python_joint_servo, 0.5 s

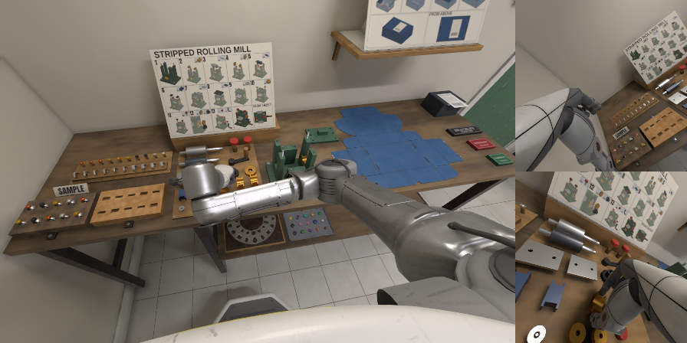R joints 53 15 -78 110 21 -115 116, 522 50 24, 0 1 -100, 91 -41 -1, 21, tips 14 25 134, 16 77 135, 7 47 74, -11 44 67. L joints -2 90 48 123 95 -97 32, 435 517 445, 0 0 -100, -100 0 0, 104, tips 9 10 133, 25 -112 135, 6 -113 135, -11 -113 131. Torso joints 718. Base. Head -9 51. Camera 129 -9 603, 61 -10 -78, -16 -99 0
right.servo_j([0.928, 0.265, -1.362, 1.927, 0.368, -2.000, 2.027])
right.gripper.move(0.021)
right.move_thumb(0.014, 0.025, 0.134)
right.move_index(0.016, 0.077, 0.135)
right.move_middle(0.007, 0.047, 0.074)
right.move_ring(-0.011, 0.044, 0.067)
left.servo_j([-0.040, 1.566, 0.833, 2.139, 1.653, -1.695, 0.561])
left.gripper.move(0.104)
left.move_thumb(0.009, 0.010, 0.133)
left.move_index(0.025, -0.112, 0.135)
left.move_middle(0.006, -0.113, 0.135)
left.move_ring(-0.011, -0.113, 0.131)
torso.move(0.718)
base.move(0.000, 0.000, 0.000)
head.move(-0.158, 0.897)

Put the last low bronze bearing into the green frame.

right.servo_j([1.081, 0.315, -1.403, 2.013, 0.554, -2.014, 2.159])
right.move_thumb(0.015, 0.025, 0.134)
right.move_middle(0.007, 0.047, 0.079)
right.move_ring(-0.011, 0.044, 0.071)
left.servo_j([-0.039, 1.567, 0.834, 2.137, 1.655, -1.695, 0.561])
